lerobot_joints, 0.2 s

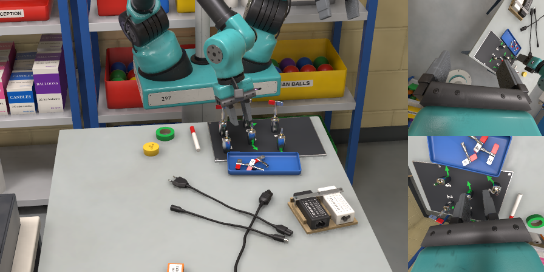R joints -23 39 101 -23 34 32, 656 -42 101, 22 19 -96, 14 -98 -16, 28. L joints -15 -4 131 -56 33 -105, 496 273 298, 59 3 -81, 33 -92 21, 94. Camera 2133 -446 1006, -83 17 -53, 21 98 0
{"right_j1.pos": -22.7, "right_j2.pos": 38.5, "right_j3.pos": 100.9, "right_j4.pos": -23.1, "right_j5.pos": 34.0, "right_j6.pos": 31.7, "right_grip.pos": 30, "left_j1.pos": -15.1, "left_j2.pos": -3.6, "left_j3.pos": 130.6, "left_j4.pos": -56.2, "left_j5.pos": 32.8, "left_j6.pos": -104.7, "left_grip.pos": 100}

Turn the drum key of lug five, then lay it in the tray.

{"right_j1.pos": -23.6, "right_j2.pos": 37.2, "right_j3.pos": 101.2, "right_j4.pos": -22.7, "right_j5.pos": 39.7, "right_j6.pos": 10.8, "right_grip.pos": 30, "left_j1.pos": -15.2, "left_j2.pos": -3.6, "left_j3.pos": 130.6, "left_j4.pos": -56.2, "left_j5.pos": 32.8, "left_j6.pos": -104.7, "left_grip.pos": 100}
